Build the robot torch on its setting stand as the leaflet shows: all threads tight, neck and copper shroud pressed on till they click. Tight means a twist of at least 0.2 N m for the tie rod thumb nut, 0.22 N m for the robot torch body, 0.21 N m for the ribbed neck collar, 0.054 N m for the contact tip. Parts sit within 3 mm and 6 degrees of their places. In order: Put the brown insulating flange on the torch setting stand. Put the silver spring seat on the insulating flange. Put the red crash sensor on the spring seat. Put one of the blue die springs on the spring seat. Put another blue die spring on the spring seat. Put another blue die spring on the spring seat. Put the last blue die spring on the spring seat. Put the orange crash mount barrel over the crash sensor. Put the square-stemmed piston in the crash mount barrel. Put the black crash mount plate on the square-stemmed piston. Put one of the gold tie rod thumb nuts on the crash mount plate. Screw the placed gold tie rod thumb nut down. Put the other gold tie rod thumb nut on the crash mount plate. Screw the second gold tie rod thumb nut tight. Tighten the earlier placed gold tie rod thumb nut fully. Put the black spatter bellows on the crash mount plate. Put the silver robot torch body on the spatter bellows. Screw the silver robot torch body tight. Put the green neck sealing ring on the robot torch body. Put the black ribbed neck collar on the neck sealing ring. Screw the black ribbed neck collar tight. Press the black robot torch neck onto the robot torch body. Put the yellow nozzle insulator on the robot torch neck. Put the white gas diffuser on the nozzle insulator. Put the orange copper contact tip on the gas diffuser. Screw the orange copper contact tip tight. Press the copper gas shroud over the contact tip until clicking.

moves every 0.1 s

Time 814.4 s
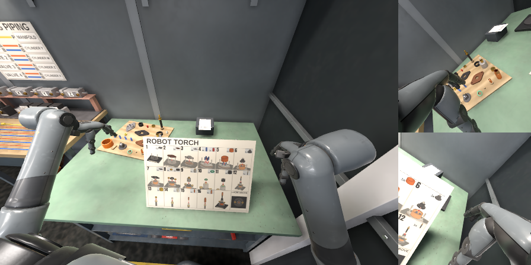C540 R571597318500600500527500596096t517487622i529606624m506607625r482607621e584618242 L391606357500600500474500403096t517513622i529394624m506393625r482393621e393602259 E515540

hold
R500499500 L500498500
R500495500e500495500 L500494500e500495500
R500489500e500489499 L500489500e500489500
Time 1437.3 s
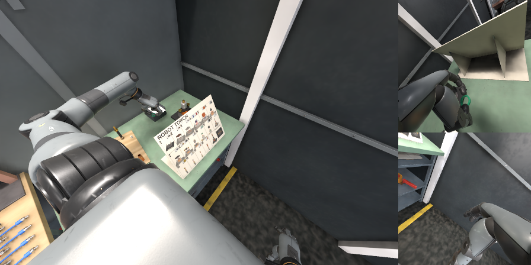C551 R577677243500600500564500577096t517487622i529606623m506607625r482607621e521602151 L434637392496600503401496491010t517473608i525437609m506456566r487458559e401570307 E540552

B568500497
B567500497
B565500498
B561500498
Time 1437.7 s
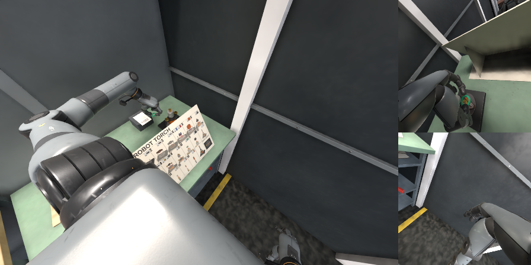C551 R577677243500600500564500577096t517487622i529606623m506607625r482607621e521602150 L434638392496600503401496491010t517473608i525437609m506456566r487458559e400570306 E540552

B555500498
B549500498
B542500499
B534500499
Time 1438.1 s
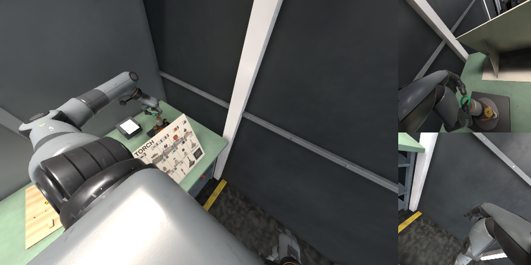C551 R577677243500600500564500577096t517487622i529606623m506607625r482607621e520602150 L434638392495600502401496491010t517473608i525437609m506456566r487458559e400570306 E540552

B524500499
B514500500
hold
hold
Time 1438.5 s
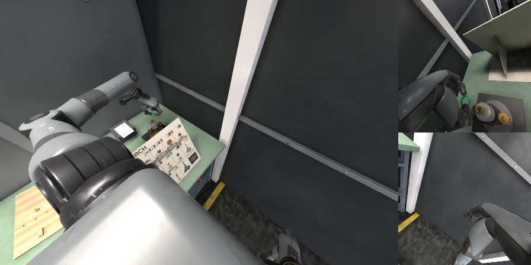C551 R577677243500600500564500577096t517487622i529606623m506607625r482607621e520602150 L434638392495600502401496491010t517473608i525437609m506456566r487458559e400570306 E540552

hold
hold
hold
hold
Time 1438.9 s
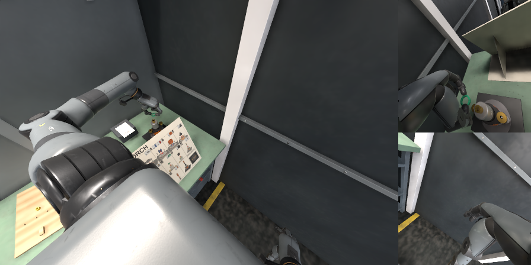C551 R577677243500600500564500577096t517487622i529606623m506607625r482607621e521602150 L434637392496600503401496491010t517473608i525437609m506456566r487458559e401570307 E540552

hold
hold
L496507497500499500500
L493515496
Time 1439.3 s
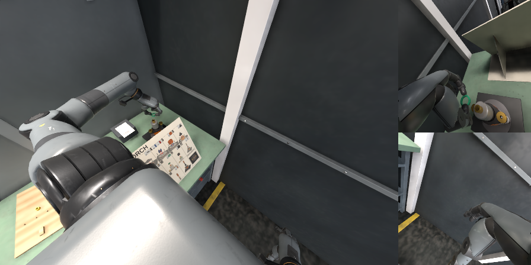C551 R577677243500600500564500577096t517487622i529606623m506607625r482607621e521602151 L433638392496600503401496490010t517473608i525437609m506456566r487458559e401570307 E540552

L494518497
L497514499500499501500
L499508499
L500502499500500500500
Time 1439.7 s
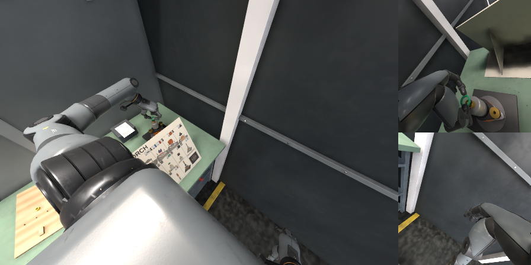C551 R577677243500600500564500577096t517487622i529606623m506607625r482607621e521602150 L432645391495600502401495489010t517473608i525437609m506456566r487458559e401573306 E540552

hold
hold
hold
hold
L499502499500500501500
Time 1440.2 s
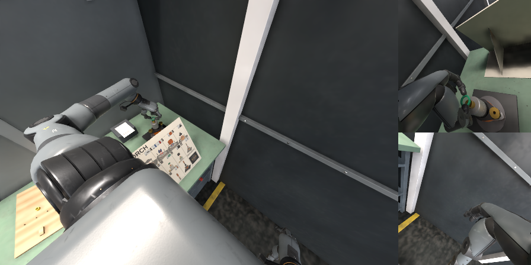C551 R577677243500600500564500577096t517487622i529606623m506607625r482607621e521602150 L431645391495600502401495489010t517473608i525437609m506456566r487458559e401573306 E540552

L498503498
L498503498500500501500
L498503499500500501500
L499503500500500501500
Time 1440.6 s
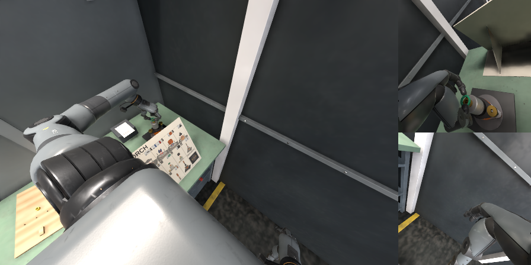C551 R577677243500600500564500577096t517487622i529606623m506607625r482607621e521602151 L430646390493600502401494489010t517473608i525437609m506456566r487458559e401573305 E540552

L501502501
hold
L501501500
L501502500
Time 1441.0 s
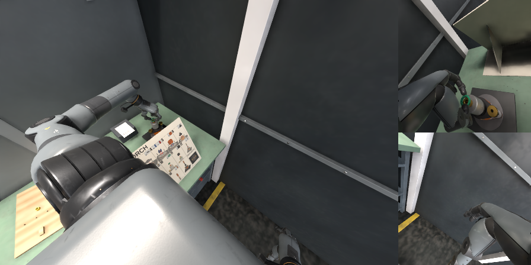C551 R577677243500600500564500577096t517487622i529606623m506607625r482607621e521602150 L431647390493600502401493489010t517473608i525437609m506456566r487458559e401573306 E540552

L500502501
L500501501
L501501501
L501502501
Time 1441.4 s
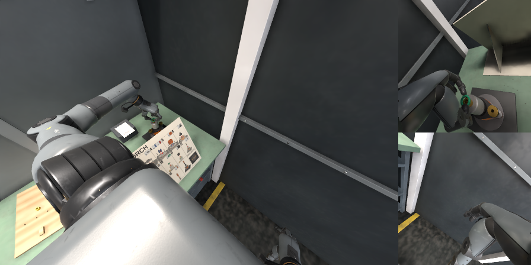C551 R577677243500600500564500577096t517487622i529606623m506607625r482607621e521602151 L431647391493600502401493489010t517473608i525437609m506456566r487458559e402574306 E540552

L500503500
L500500500
hold
hold
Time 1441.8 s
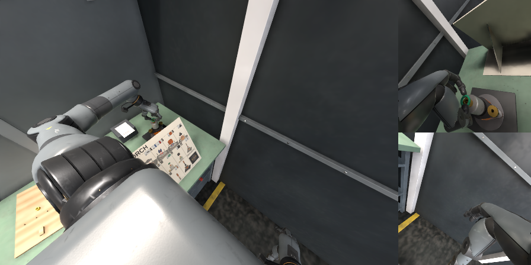C551 R577677243500600500564500577096t517487622i529606623m506607625r482607621e521602150 L431647391493600502401493489010t517473608i525437609m506456566r487458559e402574306 E540552

hold
hold
hold
L501500501
L501499501
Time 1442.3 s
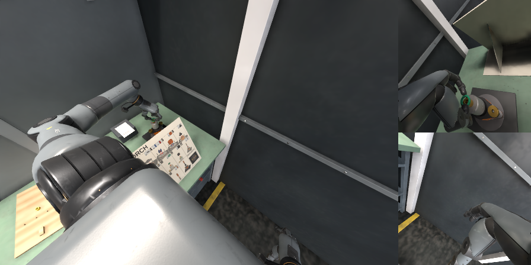C551 R577677243500600500564500577096t517487622i529606623m506607625r482607621e521602151 L431647391493600502401493489010t517473608i525437609m506456566r487458559e402574306 E540552

L500499500
hold
hold
hold
L500500499501500500500
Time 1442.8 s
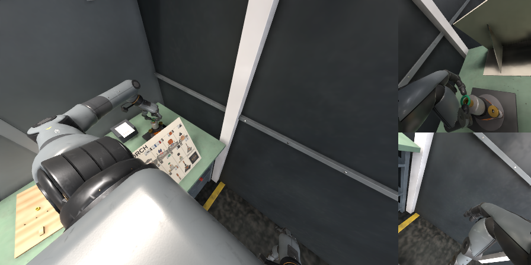C551 R577677243500600500564500577096t517487622i529606623m506607625r482607621e521602150 L431647391493600502401493489010t517473608i525437609m506456566r487458559e402574306 E540552

L499500499502500499500
L499500499502500499500
L499500499502500499500
hold
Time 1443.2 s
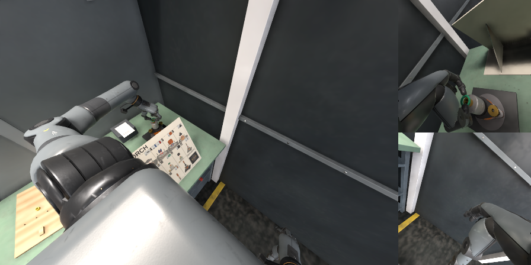C551 R577677243500600500564500577096t517487622i529606623m506607625r482607621e521602151 L431647391494600506401495489010t517473608i525437609m506456566r487458559e401574305 E540552

hold
hold
L500500499
L500500499499500501500
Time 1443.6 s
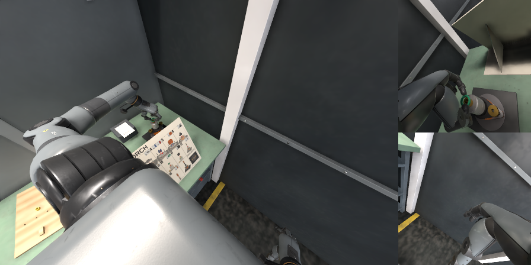C551 R577677243500600500564500577096t517487622i529606623m506607625r482607621e521602150 L431647390494600505401495489010t517473608i525437609m506456566r487458559e401574304 E540552

hold
L500499500499500501500
hold
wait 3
L500501500
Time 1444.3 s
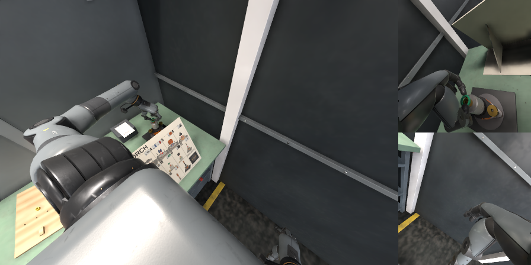C551 R577677243500600500564500577096t517487622i529606623m506607625r482607621e521602150 L431647390493600504401494489010t517473608i525437609m506456566r487458559e401574305 E540552

L500502500
L500502500
L500503500
L500504499
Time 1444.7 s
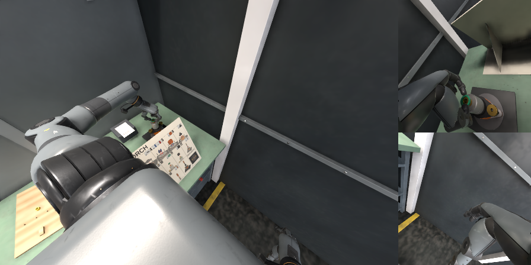C551 R577677243500600500564500577096t517487622i529606623m506607625r482607621e521602150 L431648390493600504401494489010t517473608i525437609m506456566r487458559e401574305 E540552

L501504499
L501505500
L500505500
L500504500
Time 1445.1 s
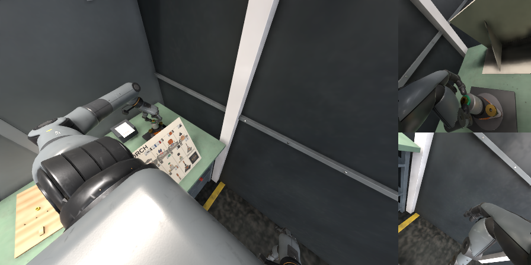C551 R577677243500600500564500577096t517487622i529606623m506607625r482607621e521602150 L431650390493600504401494489010t517473608i525437609m506456566r487458559e402575305 E540552

L500503500
hold
L500501500
L500501500
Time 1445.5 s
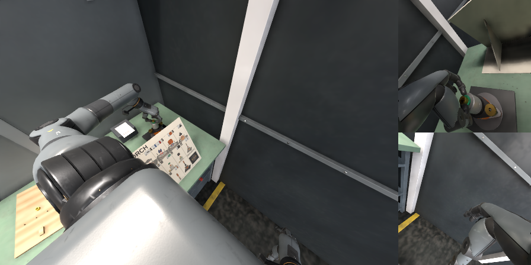C551 R577677243500600500564500577096t517487622i529606623m506607625r482607621e521602150 L431651390493600504401494489010t517473608i525437609m506456566r487458559e402576305 E540552

L500501500
hold
hold
Lt501499500i500503499
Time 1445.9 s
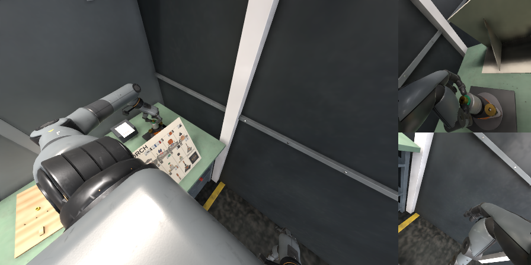C551 R577677243500600500564500577096t517487622i529606623m506607625r482607621e521602151 L431651390493600504401494489010t517473608i525437609m506456566r487458559e402576305 E540552

Lt501500500i500501500
Lt500501500i500499500
Lt500502500i500498500
Lt499503500i500497500
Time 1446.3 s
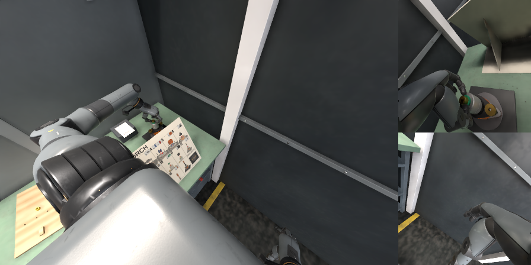C551 R577677243500600500564500577096t517487622i529606623m506607625r482607621e521602150 L431651390493600504401493489012t517474608i525436609m506456566r487458559e402576305 E540552

Lt500503500i501496500
Lt500506500i501490500m500500503r500501503
Lt500504500i501490500m500500506r500501505
Li501491500m500500506r500501505
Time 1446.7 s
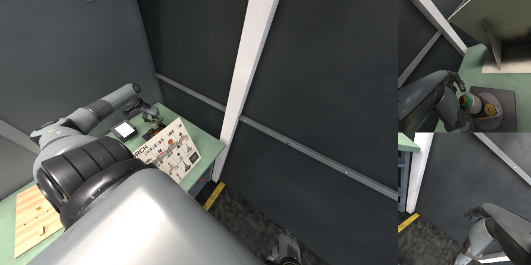C551 R577677243500600500564500577096t517487622i529606623m506607625r482607621e521602150 L431651390493600504401494489022t517480608i526426609m506456570r487459563e402576305 E540552

Li500499500m500500505r500500504
Lr500500503
Li500503501m500500502
hold
Li500501500
hold
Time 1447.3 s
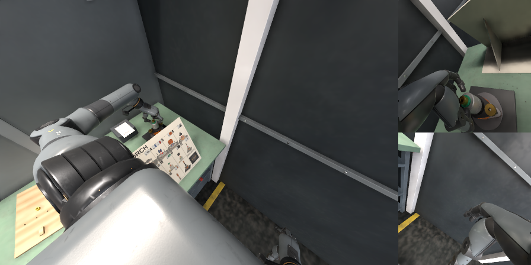C551 R577677243500600500564500577096t517487622i529606623m506607625r482607621e521602150 L431651390493600504401494489022t517480608i526427609m506456575r487460566e402576305 E540552

L500498500
L500494500
L500490500
L500486499
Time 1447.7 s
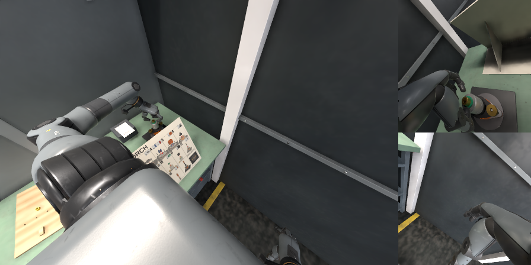C551 R577677243500600500564500577096t517487622i529606623m506607625r482607621e521602150 L431648390493600504401494489021t517480608i526427609m506456575r487460566e401575305 E540552

L500483499
L500481500
L500485500
L501493500
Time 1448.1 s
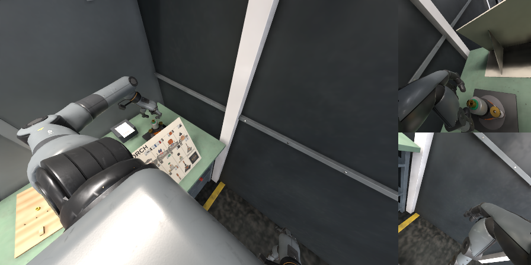C551 R577677243500600500564500577096t517487622i529606623m506607625r482607621e521602151 L431641390493600504401493489021t517480608i526427609m506456575r487460566e400572304 E540552

hold
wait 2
Lt500502503i500497505
Lt500510512i501486514
Lt500523515i502475515
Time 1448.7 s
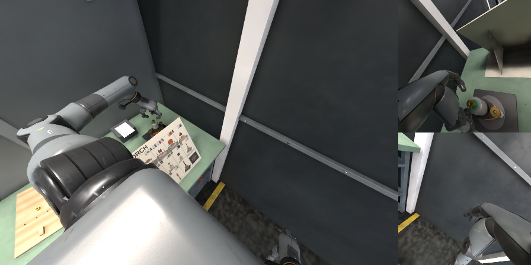C551 R577677243500600500564500577096t517487622i529606623m506607625r482607621e521602150 L431641390493600504401493489028t517483613i527422617m506456575r487460566e400572304 E540552

Lt500527510i502474507
Lt500522502
Li501493499
hold
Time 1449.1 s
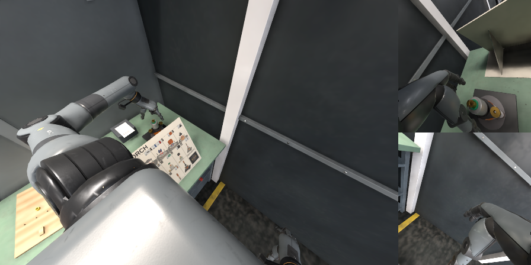C551 R577677243500600500564500577096t517487622i529606623m506607625r482607621e521602150 L431641390493600504401494489070t517512622i529395624m506456575r487460566e400572304 E540552

hold
L500493500t500498501i499508502
L500486500t500492502i498513502
L500485500t500488502i498515501e497490500
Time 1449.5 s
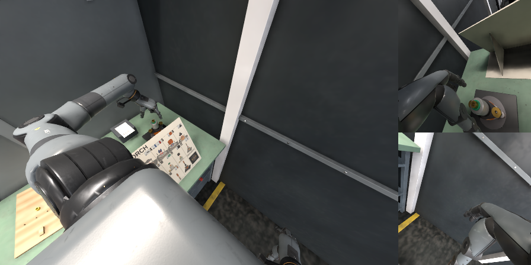C551 R577677243500600500564500577096t517487622i529606623m506607625r482607621e521602150 L431638390493600504401494489061t517508623i528405626m506456575r487460566e399571304 E540552

L500488500t500487501i499510500
L500493500i499509499
Li499510500
Lt500496499i499511500
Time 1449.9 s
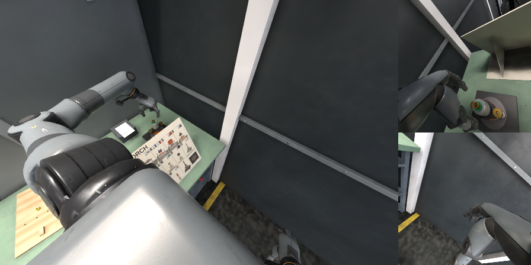C551 R577678243500600500564500577096t517487622i529606623m506607625r482607621e521602151 L431636390493600504401493489043t517497624i527419625m506456575r487460566e398568304 E540552

Lt500492499i500505500
Lt500490500i500504500
Lt500491500
Lt500501500i500504499
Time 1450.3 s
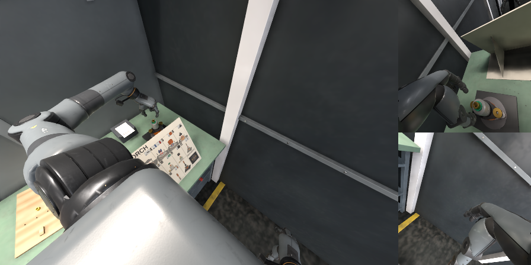C551 R577678243500600500564500577096t517487622i529606623m506607625r482607621e521602151 L431636390493600504401493489030t517486624i526424625m506456575r487460566e398568304 E540552

Lt500498500i499507499m500500497r500500498
Lt500498500i500499500m500500501r500500501
Lt500496500i500497501m500500501r500500501 B495500500
Lt500497500 B485500500
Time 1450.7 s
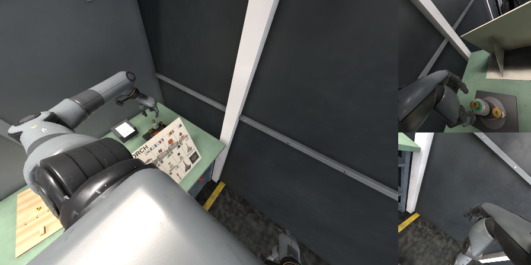C551 R577678243500600500564500577096t517487622i529606623m506607625r482607621e521602150 L430636390493600504401493489028t517485624i526425625m506456575r487460567e398568303 E540552

Li500499500 B475500501
B465500501
B457500502
B449500502
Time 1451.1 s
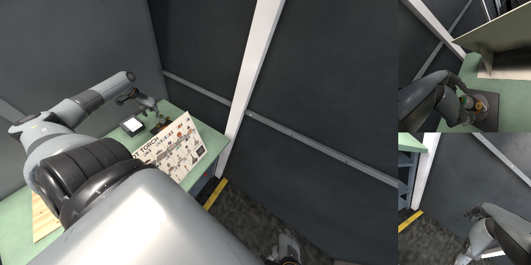C551 R577678243500600500564500577096t517487622i529606623m506607625r482607621e523602153 L431636390493600504401493489027t517483624i526424625m506456575r487460567e400568306 E540552

B443500502
B438500501
B435500501
B433500501
